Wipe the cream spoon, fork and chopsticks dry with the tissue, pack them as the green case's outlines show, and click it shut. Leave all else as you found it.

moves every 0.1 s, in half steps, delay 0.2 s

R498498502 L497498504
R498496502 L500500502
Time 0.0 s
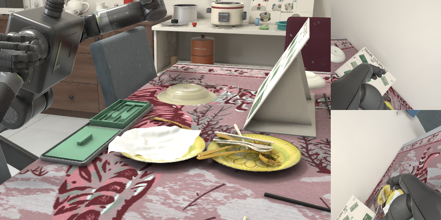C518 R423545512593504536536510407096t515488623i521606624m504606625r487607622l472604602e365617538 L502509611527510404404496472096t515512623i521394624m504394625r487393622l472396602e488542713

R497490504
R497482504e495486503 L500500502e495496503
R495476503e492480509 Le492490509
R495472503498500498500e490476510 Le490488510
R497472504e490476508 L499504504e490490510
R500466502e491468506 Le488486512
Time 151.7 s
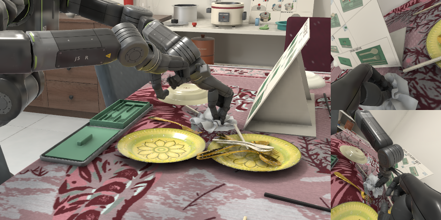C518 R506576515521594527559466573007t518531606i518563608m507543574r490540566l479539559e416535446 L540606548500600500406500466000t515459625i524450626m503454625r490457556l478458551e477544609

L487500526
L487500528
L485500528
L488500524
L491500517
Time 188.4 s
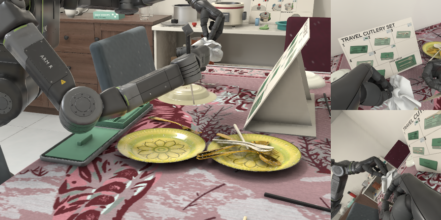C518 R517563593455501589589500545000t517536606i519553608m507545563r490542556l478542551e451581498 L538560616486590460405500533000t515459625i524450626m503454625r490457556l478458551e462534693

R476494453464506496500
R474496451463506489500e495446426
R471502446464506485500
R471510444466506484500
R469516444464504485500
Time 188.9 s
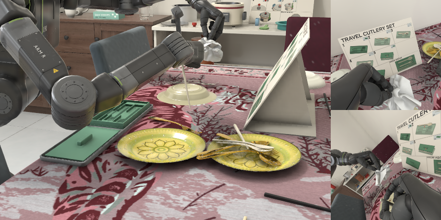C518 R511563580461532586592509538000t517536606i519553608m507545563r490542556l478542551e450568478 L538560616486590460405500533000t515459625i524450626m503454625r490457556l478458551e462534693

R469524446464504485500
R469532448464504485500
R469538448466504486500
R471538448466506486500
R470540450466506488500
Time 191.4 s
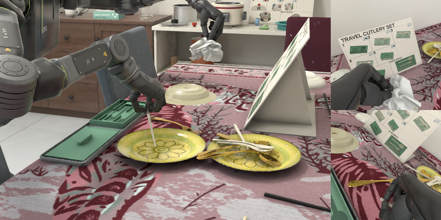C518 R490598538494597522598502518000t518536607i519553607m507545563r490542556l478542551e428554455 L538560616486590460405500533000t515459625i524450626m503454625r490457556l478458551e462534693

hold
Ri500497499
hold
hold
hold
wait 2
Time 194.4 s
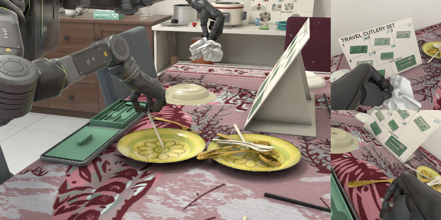C518 R490598538494597522598502518000t517537606i519554608m507545563r490542556l478542551e428554455 L538560616486590460405500533000t515459625i524450626m503454625r490457556l478458551e462534693

hold
hold
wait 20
R498508500
R498518500
R498520502
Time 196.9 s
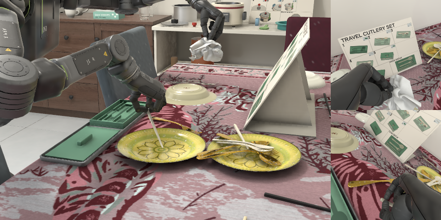C518 R490598538494597522598502518000t517537606i519554608m507545563r490542556l478542551e428555455 L538560616486590460405500533000t515459625i524450626m503454625r490457556l478458551e462534693

R498518502
R498514500
R498510500
hold
hold
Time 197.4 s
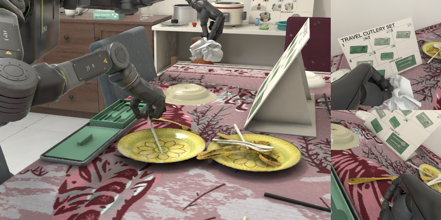C518 R490603538494597522598502518000t517537606i519554608m507545563r490542556l478542551e427556455 L538560616486590460405500533000t515459625i524450626m503454625r490457556l478458551e462534693

hold
Ri501495497
hold
Rt500502499i500497498
Rt500501500i500500501
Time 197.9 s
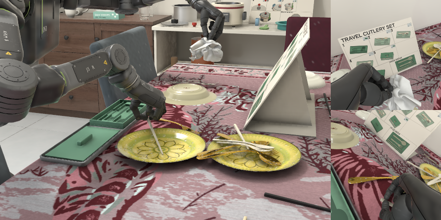C518 R490603538494597522598502518000t517537606i519554608m507545563r490542556l478542551e427557455 L538560616486590460405500533000t515459625i524450626m503454625r490457556l478458551e462534693

Rt500499500i500501500
Rt500498500i500502500
Rt500497500i500503500
Rt500493501i499509500m500499505r500499502l500498504
Rt500495501m500498507r500498506l500499503
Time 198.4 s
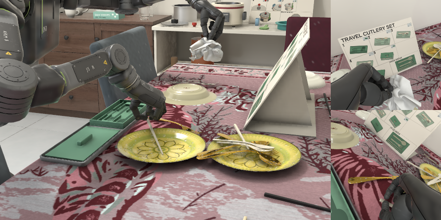C518 R490603538494597522598502518000t517535606i519555608m507545563r490542556l478542551e427557455 L538560616486590460405500533000t515459625i524450626m503454625r490457556l478458551e462534693

Rt500498500i499506499m500498508r500500505l501498506
Rm499500506r500499503l501499504
Rr500500502l500500503
Rm500501503r500500502l500500502
Rr500500502
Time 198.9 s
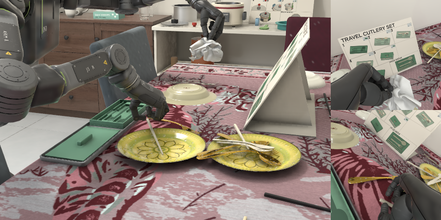C518 R490603538494597522598502518007t517531606i518564608m506543573r490541562l478540557e427557455 L538560616486590460405500533000t515459625i524450626m503454625r490457556l478458551e462534693

Ri500499500r500500502l501500502
Rr500500502
Rr500500502l501500501
hold
Rr500499501
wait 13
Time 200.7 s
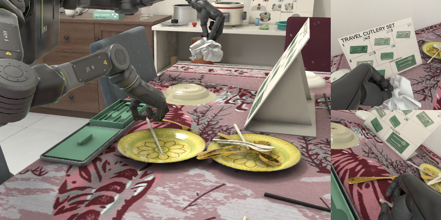C518 R490603538494597522598502518007t517531606i518563608m507543574r490540566l479539560e427557455 L538560616486590460405500533000t515459625i524450626m503454625r490457556l478458551e462534693

hold
hold
hold
hold
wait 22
R498502500487498496500
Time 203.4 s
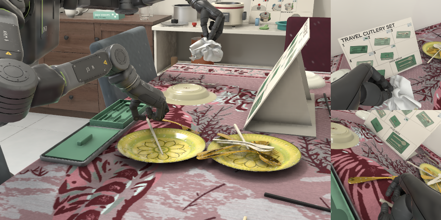C518 R490603538494597522598502518007t517531606i518563608m507543574r490540566l479539560e427557455 L538560616486590460405500533000t515459625i524450626m503454625r490457556l478458551e462534693

R498504502473496493500
R496504501467496492500
R498502502467496490500e534516524
R496502501467496490500
R496504499467496492500
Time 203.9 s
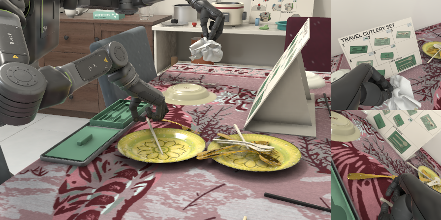C518 R490605537498600504598501520007t517531606i518563608m507543574r490540566l479539560e432560460 L538560616486590460405500533000t515459625i524450626m503454625r490457556l478458551e462534693

R496504499467496492500
R498504502469496492500
R498502502479498494500
hold
hold
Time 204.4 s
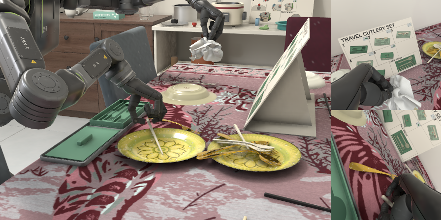C518 R490606537506597476597500523007t517531606i518563608m507543574r490540566l479539560e440565467 L538560616486590460405500533000t515459625i524450626m503454625r490457556l478458551e462534693

hold
hold
hold
hold
hold
hold
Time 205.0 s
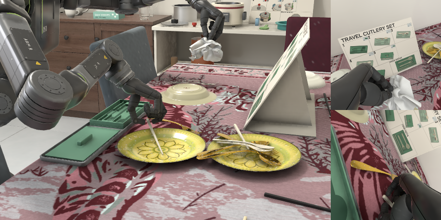C518 R490606536506597475597500523007t517531606i518563608m507543574r490540566l479539560e440565467 L538560616486590460405500533000t515459625i524450626m503454625r490457556l478458551e462534693

hold
hold
Rt500503500i500496500
Rt500505500i500495500
hold
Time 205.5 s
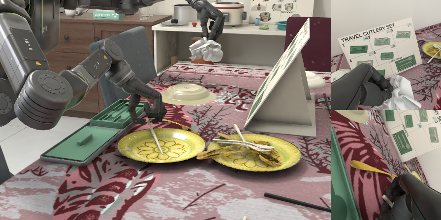C518 R490606536506597475597500523006t517532606i518562608m507543574r490540566l479539560e440565467 L538560616486590460405500533000t515459625i524450626m503454625r490457556l478458551e462534693

Ri500495500
Ri500495500
Rt500501500i500495500
Rt500502500i501495499
Rt501499499i501498498
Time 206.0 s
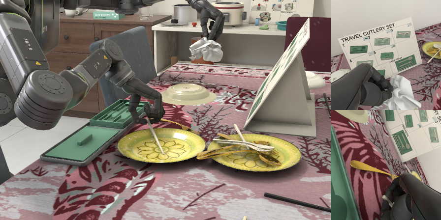C518 R490606536506597475597500523000t517536606i519555609m507543574r490540566l479539560e440565467 L538560616486590460405500533000t515459625i524450626m503454625r490457556l478458551e462534693

Rt501502498i501497497m500500497r500501498l500500498
Rt501504496i501495496r500500497
Ri500496498m500500497l501500497
Rt500505498i500495498m500500497r500500497
Rm500500497r500500497l501501498
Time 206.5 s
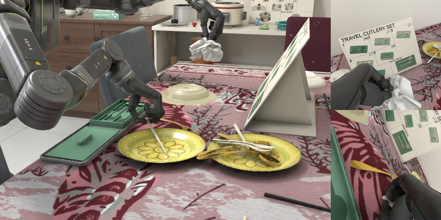C518 R490606536506597475597500523000t518536605i519553607m507544571r490540564l479539557e440565467 L538560616486590460405500533000t515459625i524450626m503454625r490457556l478458551e462534693

Ri501495498m500500497l500500498
Rt501505499m500500497r500500497l500500498
hold
Rt501506498m500500497r500501497l500501498
hold
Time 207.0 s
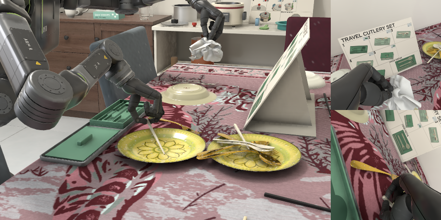C518 R490606536506597475597500523000t517537605i519553608m507544567r490540560l479540554e440565467 L538560616486590460405500533000t515459625i524450626m503454625r490457556l478458551e462534693

Ri501494497m500500497r500501498l500501498
hold
hold
Rm500501499r500501499l500501499
hold
hold
Rr499501499
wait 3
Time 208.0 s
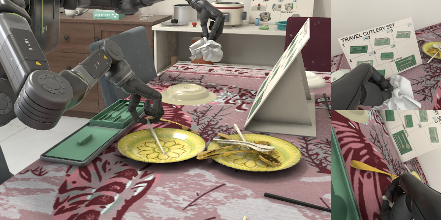C518 R490606536506597475597500523000t517537605i519553608m507545563r490542556l478542551e440565467 L538560616486590460405500533000t515459625i524450626m503454625r490457556l478458551e462534693

hold
hold
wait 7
R498488500
R498476500502500500500
R502462502510498502500
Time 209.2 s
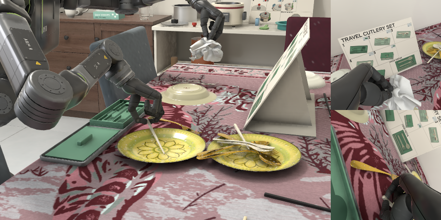C518 R490605536506597475597500523000t517537605i519553608m507545563r489542556l478542551e440565467 L538560616486590460405500533000t515459625i524450626m503454625r490457556l478458551e462534693

R503452505517498505500
R505440507527496507500
R506432511533494508500
R508430512537494509500e489456470
R508434512539494511500
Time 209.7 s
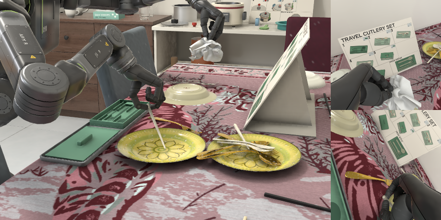C518 R491592539502600493597500526000t517537605i519553608m507545563r489542556l478542551e439559463 L538560616486590460405500533000t515459625i524450626m503454625r490457556l478458551e462534693

R510440512539494511500
R512446514539494511500
R515450521539496511500
R519452528538496513500
R526456537536494513500
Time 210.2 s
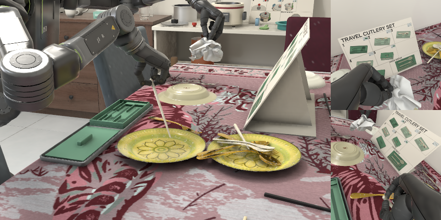C518 R494577544492596527595500530000t517537605i519553608m507545563r489542556l478542551e436551457 L538560616486590460405500533000t515459625i524450626m503454625r490457556l478458551e462534693

R530460546536494513500
R534464551536494513500
R534466551536494513500
R534470551536494513500
R534476551536496513500
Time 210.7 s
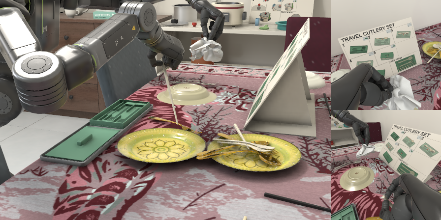C518 R502567557479580555593500536000t517537605i519553608m507545563r489542556l478542551e443556463 L538560616486590460405500533000t515459625i524450626m503454625r490457556l478458551e462534693

R534486551536496515500
R534494551536496515500
R534500551536496515500
R534504551536494515500
R532508550534494514500
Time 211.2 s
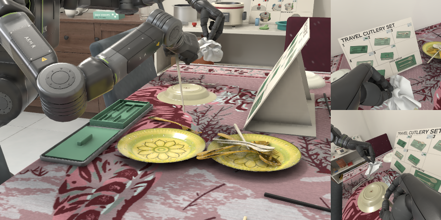C518 R511563571466555577592500540000t517537605i519553608m507545563r489542556l478542551e450565475 L538560616486590460405500533000t515459625i524450626m503454625r490457556l478458551e462534693

R532514550534496514500
R534518551536496517500
R530520548534496516500
R519512532521498510500
R506502511508500503500
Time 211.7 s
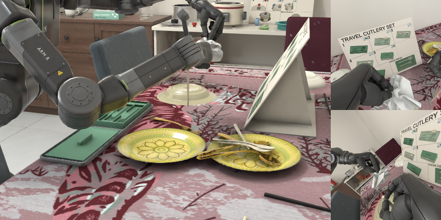C518 R519566585456523587589500545000t517537605i519553608m507545563r489542556l478542551e454576493 L538560616486590460405500533000t515459625i524450626m503454625r490457556l478458551e462534693

hold
hold
hold
hold
hold
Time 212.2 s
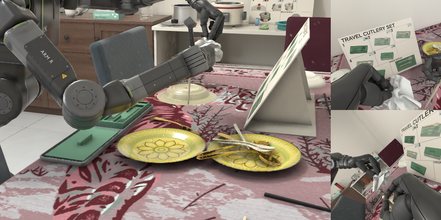C518 R520566586456520588589500545000t517537605i519553608m507545563r489542556l478542551e454577495 L538560616486590460405500533000t515459625i524450626m503454625r490457556l478458551e462534693

R496498497
R497498495
hold
hold
hold
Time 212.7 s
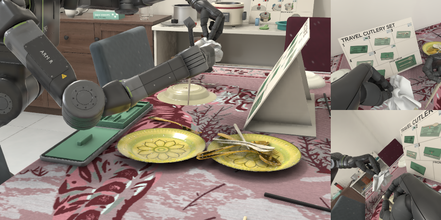C518 R520566586456520588589500545000t517537605i519553608m507545563r489542556l478542551e454577495 L538560616486590460405500533000t515459625i524450626m503454625r490457556l478458551e462534693

hold
hold
hold
hold
hold
Rt501505499i501494496
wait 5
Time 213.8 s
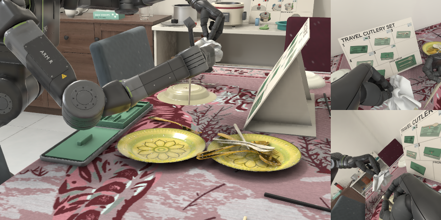C518 R520566586456520588589500545000t518537606i519553608m507545563r489542556l478542551e454577495 L538560616486590460405500533000t515459625i524450626m503454625r490457556l478458551e462534693

hold
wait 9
R498502500
R501508496
R504510489496500497500
R508510479492500497500t501506497
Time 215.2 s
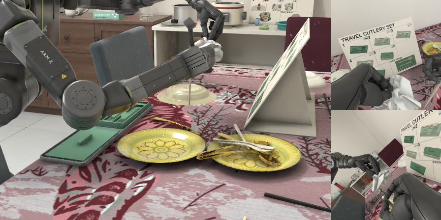C518 R520567586456520588589500545000t518537606i519553608m507545563r489542556l478542551e454577495 L538560616486590460405500533000t515459625i524450626m503454625r490457556l478458551e462534693

R511508472485500493500
R514508466480500488500
R517512464476500488500
R514514466474500487500
R514516466474500487500
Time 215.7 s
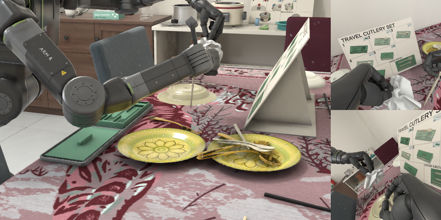C518 R524570579458535584589499545000t518537606i519553607m507545563r489542556l478542551e456573491 L538560616486590460405500533000t515459625i524450626m503454625r490457556l478458551e462534693

R514518468474500487500
R514520470474500487500
R511520472472500487500
R511522473472500487500
R513522474474500485500t502505498i501496499
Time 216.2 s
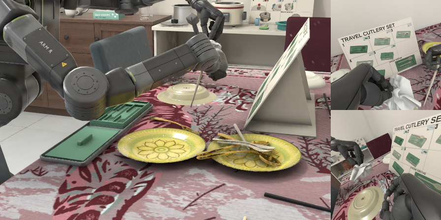C518 R529576570464558573589500545000t517537606i519553607m507545563r489542556l478542551e458567486 L538560616486590460405500533000t515459625i524450626m503454625r490457556l478458551e462534693

R513522472474500485500t500501499e506478487
R511520473476500488500t500502499i500498500
R505510483483500493500m500500501r500500501
Rt500503499i500498499
Rt500504499i501497499r500501500
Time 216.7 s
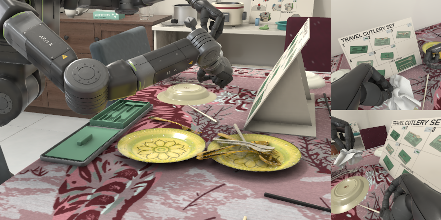C518 R532582563470575559589500545000t518539605i520550606m507545563r489542556l478542551e459562484 L538560616486590460405500533000t515459625i524450626m503454625r490457556l478458551e462534693

Rt500505498i501496498
Ri501495498m500500499
Rt501506497r500500499
Rt501503499i500497499m500501498r500501498l500500499
Rt500502499i499499499m500500501r500499500l501500500 Le499482504
Rm500499503r500499502l501499502 Le499464508
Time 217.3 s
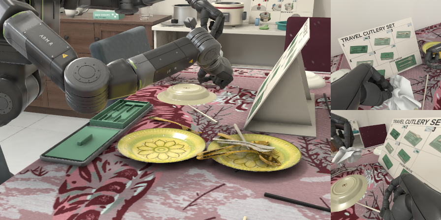C518 R532582563470576558589500545000t518539606i520550607m507545562r490543556l478542551e459562483 L538560616486590460405500533000t515459625i524450626m503454625r490457556l478458551e462534693

Rt500502499i500499499m500499504r500498504l501499503 Le499456508
Rm500499504 Le499456506
Rt500501499l500499502 Le500456502
Ri500499499r500500501 Le500456500
Le500456498
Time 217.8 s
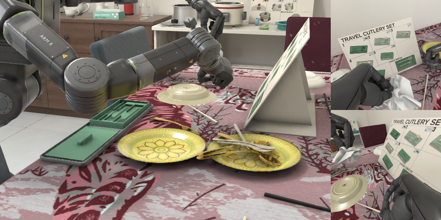C518 R532582563470576558589500545000t517539606i519551607m507544567r490541559l478541554e459562483 L538560616486591460406500533000t515459625i524450626m503454625r490457556l478458551e462524695

Le498458500
Le501462496
hold
hold
hold
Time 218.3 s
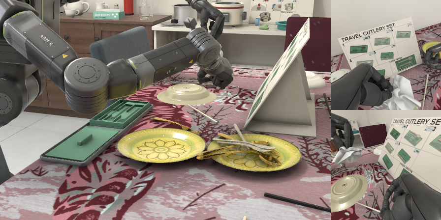C518 R532582563470576558589500545000t517539606i519551607m507544567r490541560l478540554e459562484 L538560616486590460405500533000t515459625i524450626m503454625r490457556l478458551e461514695

hold
Rt500502499
hold
R495496495498500498500m499500501 L496500497
R485488473490494488500t501499500i500502500m499500502r500500502l501500502 L485514483507506495500
R471480446484490477500t500495501i499508501m500500505r500498503 L473532467514514492500
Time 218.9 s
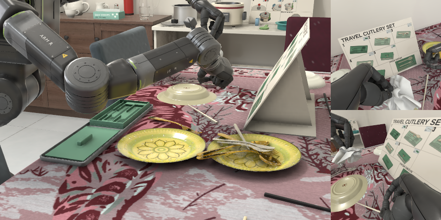C518 R532582563470576558589500545000t517539606i519551607m507544567r490541560l478540554e459562483 L538560616486590460405500533000t515459625i524450626m503454625r490457556l478458551e461514695

R463476432479488472500t500492502i498512500m500500505r500498504l500500502 L469538458516518491500
R462478430479488472500t500493501i499510501m500500505r500498503l500500502 L469540458516516491500
R462476430479488470500i499506500m500500502r500500502 L469542458518516491500
R462478430479486470500m500500501r500500502l500500502 L469540460518516493500
R458482429481486470500r500501501 L467540459516516493500
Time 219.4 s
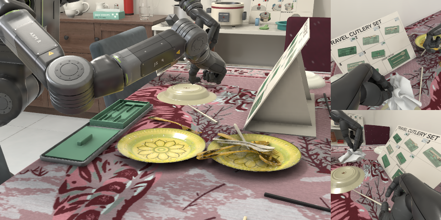C518 R525578548484589543584489553006t517532607i518562608m506543574r490539564l478540557e449558469 L531569608488595473410502544000t515459625i524450626m503454625r490457556l478458551e465515691

R454488427483486469500r500501501 L467540459516518491500e521498473
R447494423488484467500 L467542459516518491500
R443498423492484466500l501499501 L469540460516516491500
R441502420494484466500 L469542460516516491500
R444504425495484469500 L470540462516516491500
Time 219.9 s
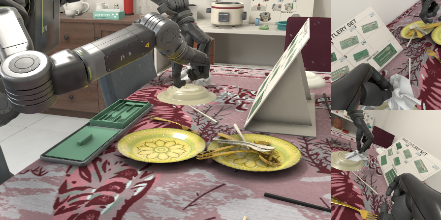C518 R514575528507596528571475566008t518531607i518564608m506543574r490540566l478540559e428551454 L524581598493599489418500558000t515459625i524450626m503454625r490457556l478458551e470515684

R466502453497490481500 L482524478
R487500483 L491508494504504499500
R498498502498498500500
hold
L500496502
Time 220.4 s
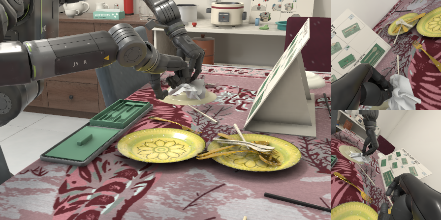C518 R505576515522594527559465572008t518531607i518564608m506543574r490540566l479539560e414542447 L519587592497600499424498565000t515459625i524450626m503454625r490457556l478458551e473517679

hold
hold
R497496504
hold
hold
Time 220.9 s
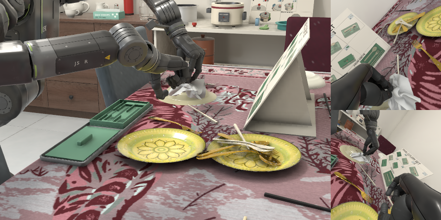C518 R505576515522594526559466573008t518531607i518564608m506543574r490540566l479539560e414542447 L519587592497600499424498565000t515459625i524450626m503454625r490457556l478458551e473517679

hold
hold
L498522502
L498546502e505522495
L498560502e508530489
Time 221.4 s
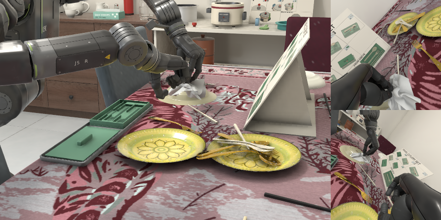C518 R505576515522594526559466573008t518531607i518564608m506543574r490540566l479539560e414542447 L519588592497600498424499565000t515459625i524450626m503454625r490457556l478458551e474518679

L500556502
L498550502
L498538502
L498528502
L500522502
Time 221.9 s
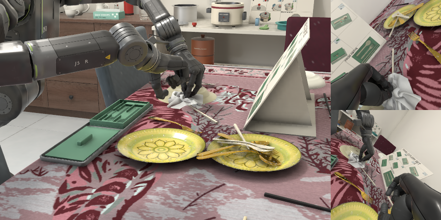C518 R505576515522594526559466573008t518531607i518564608m506543574r490540566l479539560e414542447 L519602592496600498424498565000t515459625i524450626m503454625r490457556l478458551e475525677

L503514492498500502500
L507508483497500504500
L512502476497500506500
L514502470497500508500
L516502468496500509500e517496464
